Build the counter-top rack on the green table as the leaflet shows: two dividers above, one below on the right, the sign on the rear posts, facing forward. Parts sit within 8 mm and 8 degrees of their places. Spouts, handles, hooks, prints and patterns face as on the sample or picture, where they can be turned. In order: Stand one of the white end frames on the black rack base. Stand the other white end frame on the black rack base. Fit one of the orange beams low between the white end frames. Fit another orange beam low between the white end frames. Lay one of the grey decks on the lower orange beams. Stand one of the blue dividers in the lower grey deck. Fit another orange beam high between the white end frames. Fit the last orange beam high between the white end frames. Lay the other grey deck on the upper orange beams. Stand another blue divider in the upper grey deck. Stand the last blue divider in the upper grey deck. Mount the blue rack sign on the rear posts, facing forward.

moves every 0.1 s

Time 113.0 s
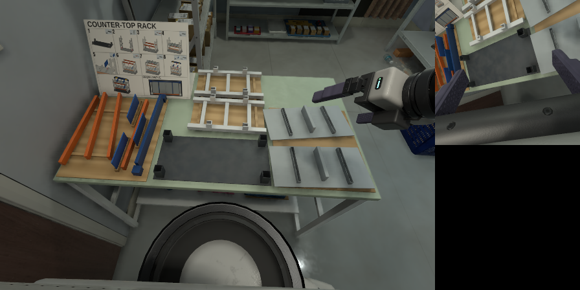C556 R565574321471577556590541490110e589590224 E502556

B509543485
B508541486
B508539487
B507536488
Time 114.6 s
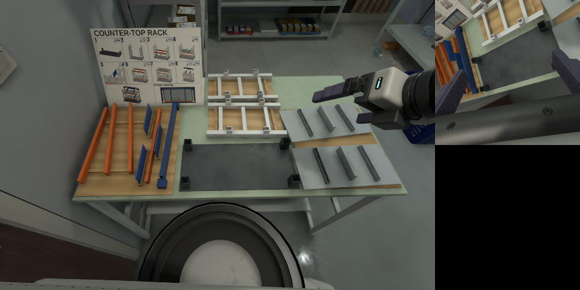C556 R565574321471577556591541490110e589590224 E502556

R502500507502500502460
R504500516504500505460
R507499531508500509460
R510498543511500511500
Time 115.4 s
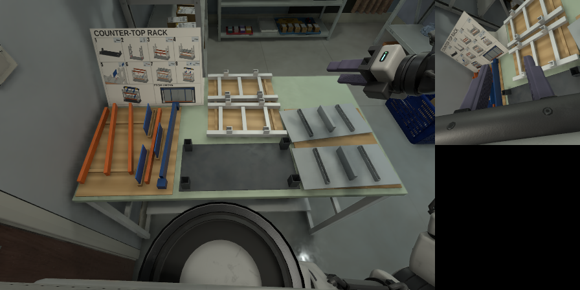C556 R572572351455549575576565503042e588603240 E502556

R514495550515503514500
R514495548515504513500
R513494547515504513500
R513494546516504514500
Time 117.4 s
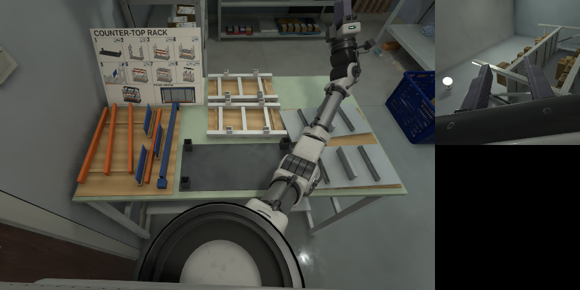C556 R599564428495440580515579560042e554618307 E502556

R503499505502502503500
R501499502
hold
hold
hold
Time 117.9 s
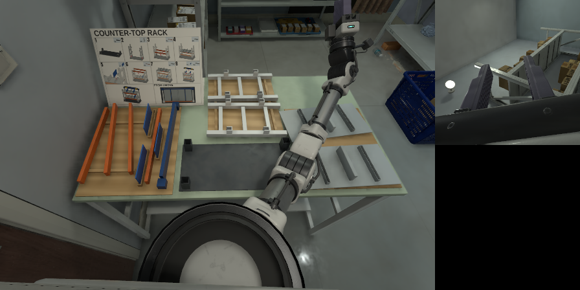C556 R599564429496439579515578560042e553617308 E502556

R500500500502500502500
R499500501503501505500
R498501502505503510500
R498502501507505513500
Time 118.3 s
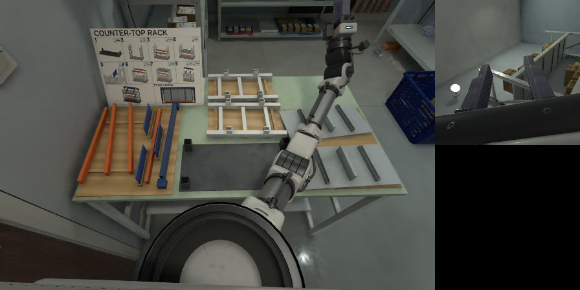C556 R599564429500437578512577562042e550619310 E502556

R496503501509506515500
R496504500509507517500
R495506499509507518500
R494507498509507517500
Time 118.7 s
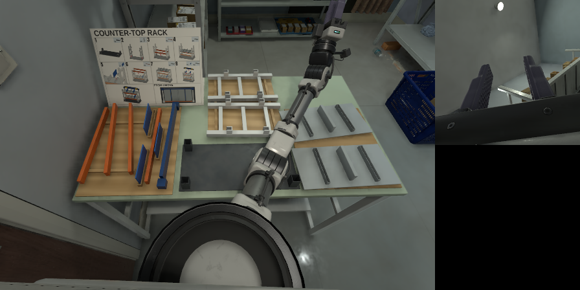C556 R597566429524430568500570572042e536623315 E502556

R493508497508507517500
R493508495508507518500
R492510494508507518500
R491511493508507518500
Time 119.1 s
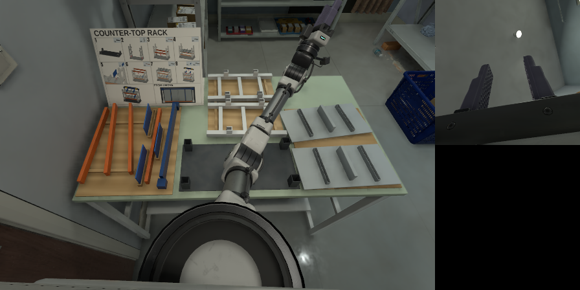C556 R594569428546432557492560579042e519624320 E502556

R490512492507507518500
R489512490507507518500
R488514489507507518500
R488514488507507518500
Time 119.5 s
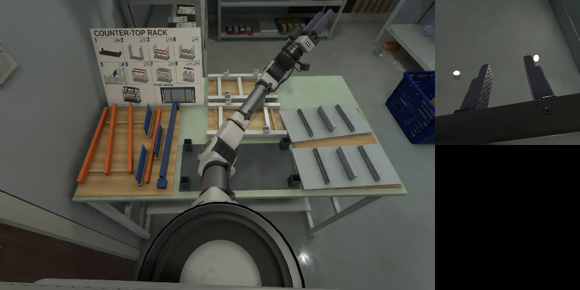C556 R590574424567441545486549586042e501622323 E502556

R487516487507507518500
R486517486506507518500
R484518485506507519500
R484519484506507519500
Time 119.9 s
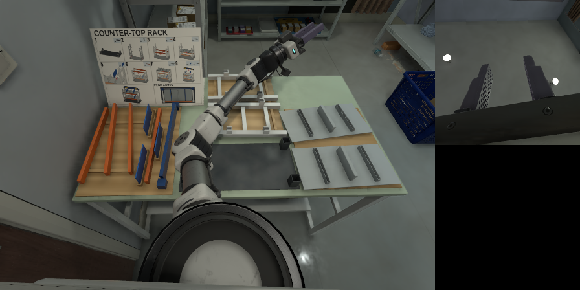C556 R585580419582454535484539591042e484615325 E502556

R483520483505507519500
R482521481505507518500
R480521480505506519500
R480522479505507519500
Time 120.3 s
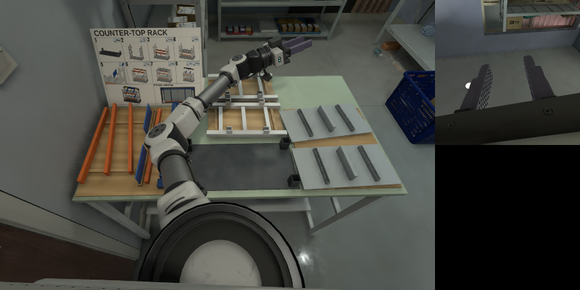C556 R577590411595477523484526595042e468606324 E502556

R479523479504507519500
R478525478504507519500
R477526477504506519500
R475526475504506519500
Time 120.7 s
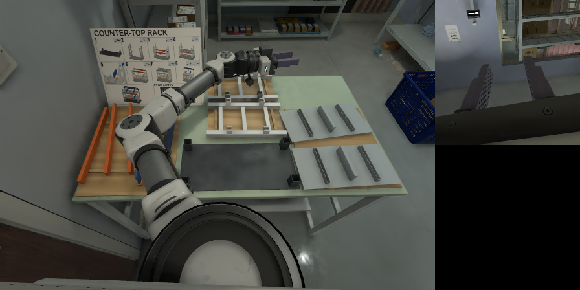C556 R568599402599502513486517598042e456594321 E502556

R474527474503506519500
R473527473503506519500
R473528473503506519500
R472528472503506520500
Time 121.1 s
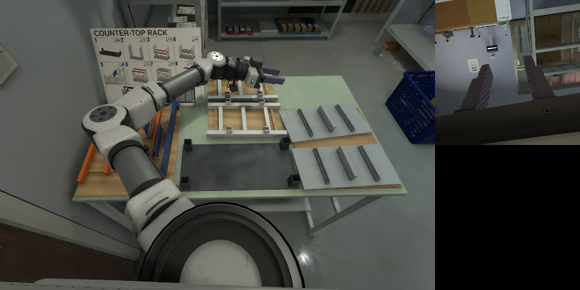C556 R558609393597524507490510599042e445582316 E502556

R471529471503505520500
R470529469503505520500
R469530468502505519500
R469530469502505519500
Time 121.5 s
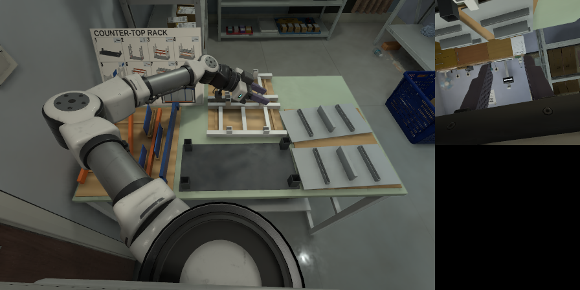C556 R545622379585552502496503600042e438568310 E502556

R472527472501504517500
R476522476501504515500
R482516483501503511500
R488511488501502507500
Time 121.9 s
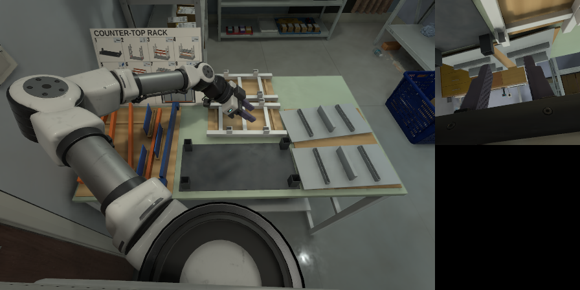C556 R535631370573568499501500600042e436557306 E502556

R494506494
hold
hold
hold
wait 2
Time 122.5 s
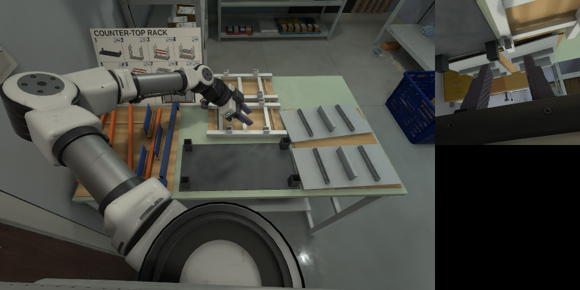C556 R533633368571570499502500600042e436556306 E502556

R501499500
hold
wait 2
R503506500
R505513500
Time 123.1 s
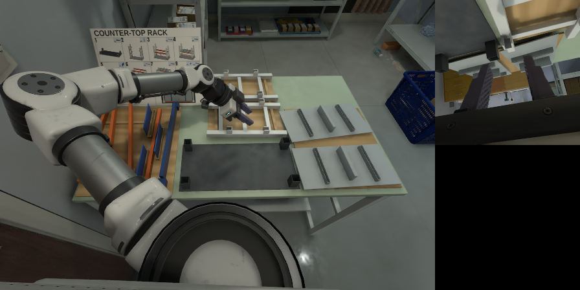C556 R534633368571570499502500600042e436556306 E502556

R509522500
R512529501499500501500
R514533500
R514533500
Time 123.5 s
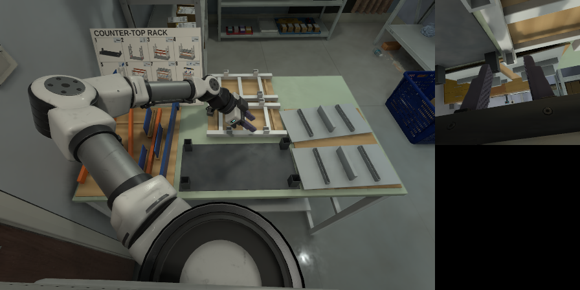C556 R538642368571571498502501600042e440562311 E502556

R512529500
R510525500
R508520500
R506515501
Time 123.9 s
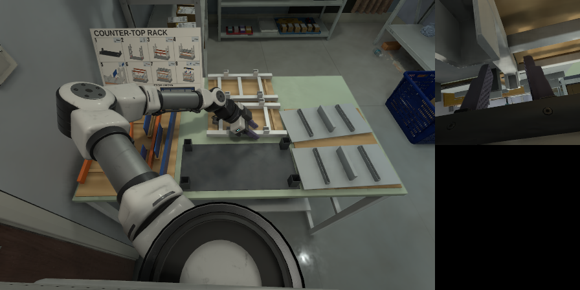C556 R543654368571571498502501600042e443568315 E502556

R504510500
R502507500
R501503500
hold
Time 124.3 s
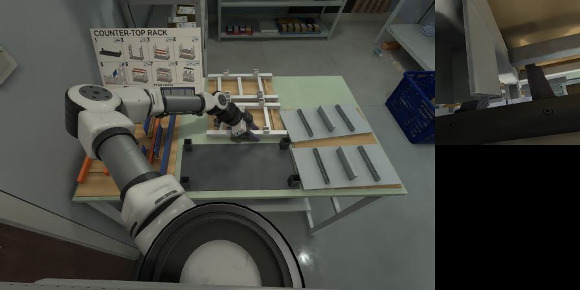C556 R544658368571571498502501600042e444570316 E502556

hold
R500500500500500500460
R500500500500500500460
R500500500500500500460
hold
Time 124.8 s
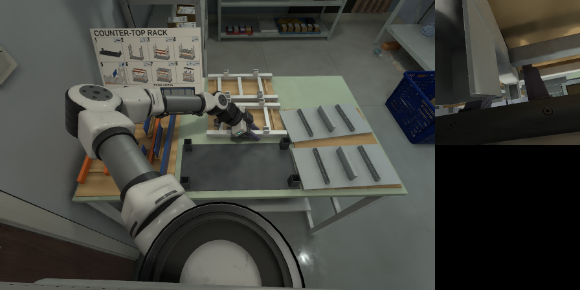C556 R544658368571571498502501600035e444570316 E502556

R500500500500500500465
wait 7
R499500500
hold
hold
R500492500e498498498
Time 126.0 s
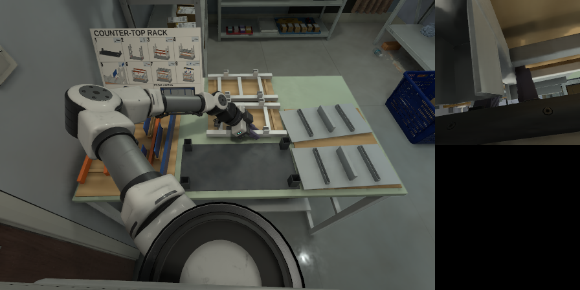C556 R544658368571571498502501600020e444570316 E502556

R500482500
R502466500504503500500
R504454498509507500500
R507455497513511500500
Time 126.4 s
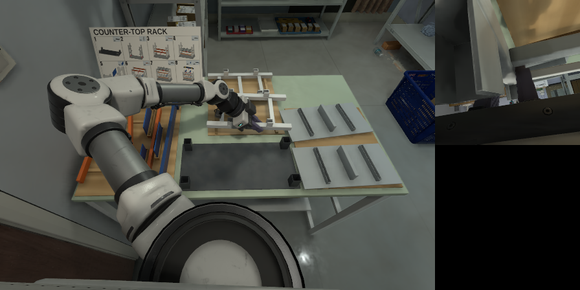C556 R544646367571570498506498600020e443563314 E502556

R508462496515513500500
R508471496515514500500
R508475497516514500500
R508480496516514500500
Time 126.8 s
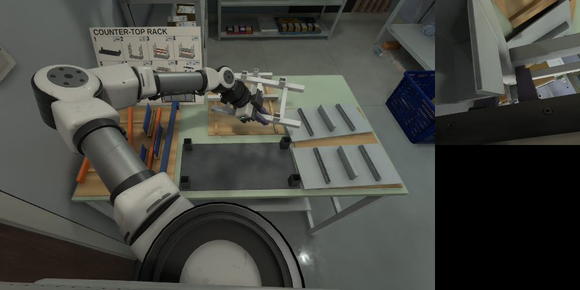C556 R548632366571571498527476593020e442558312 E502556

R507482497516514500500
R506484497516514500500
R506485497517514500500
R506486497517514500500
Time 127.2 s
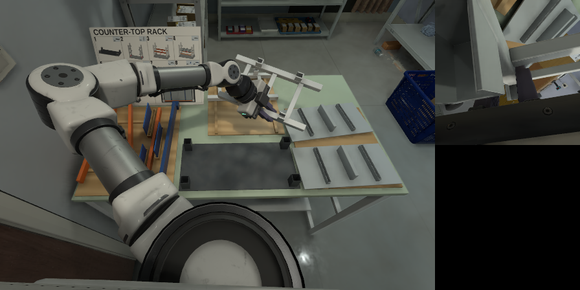C556 R551626364570571498545458579020e442557312 E502556

R506488497516514500500
R506489497516514499500
R506490497516514499500
R505490498516514499500
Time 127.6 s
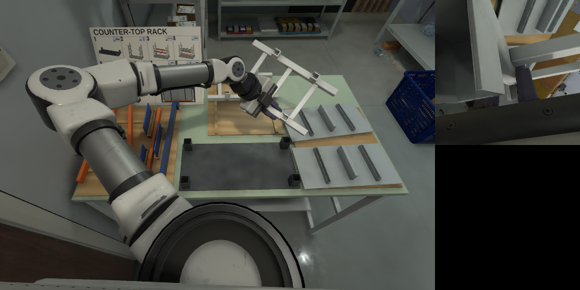C556 R553623363570571499559443557020e441557312 E502556

R505491498515514499500
R505491498515513499500
R505492497516513499500
R505492497516514499500
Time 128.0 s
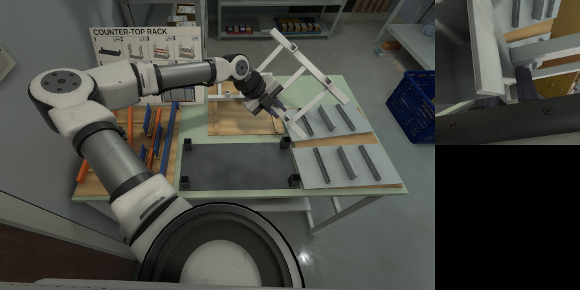C556 R556620362570571500568434532020e441559312 E502556

R505493498515515499500
R505493498515514499500
R505493498515513499500
R504494497515514499500
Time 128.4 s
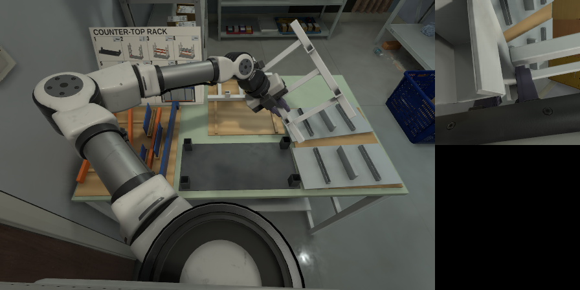C556 R558618361570572500572430503020e441561312 E502556

R504494498514514499500
R505495498514514499500
R505495498514514499500
R505495497515514499500
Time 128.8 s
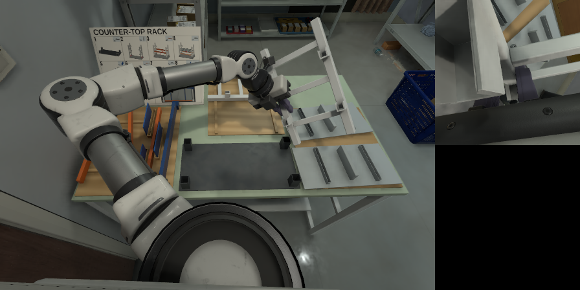C556 R559617360569572500570433474020e441564313 E502556

R504495497514514499500
R504496497514514498500
R504496498513514498500
R505496498514514499500
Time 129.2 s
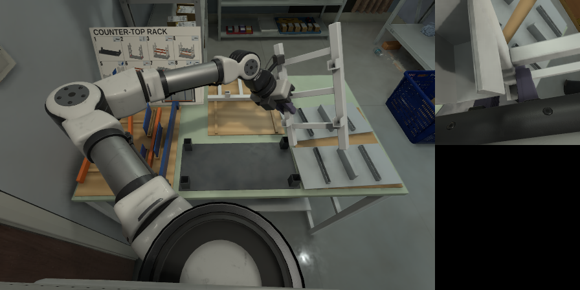C556 R561616359570571501561441448020e442567313 E502556

R505496498514514499500
R505497497513514499500
R504497498513514499500
R504497497513514499500
